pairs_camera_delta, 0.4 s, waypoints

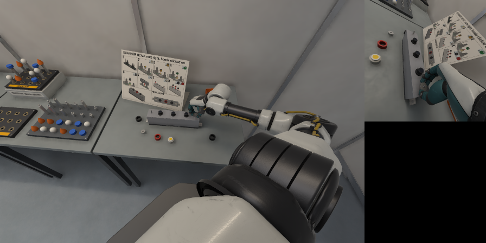R 72 -39 813, 1 60 80, -75 -52 40, 17, tips 15 30 124, 24 62 125, 6 62 125, -10 42 56, -22 41 51. Base. Head -41 53. Camera 1539, 0 -60 -80

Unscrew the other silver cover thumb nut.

position x=+0 y=+0 z=+0 rotation rx=-0.5 ry=-17.7 rz=-23.4 grip=-15 thumb thumb_x=+0 thumb_y=+10 thumb_z=-2 index index_x=-1 index_y=-7 index_z=-2 middle middle_x=+0 middle_y=-4 middle_z=-2 ring ring_x=+0 ring_y=+1 ring_z=-1 little little_x=+1 little_y=-1 little_z=+0 | base forward=+0 left=+0 turn_left=+0.0
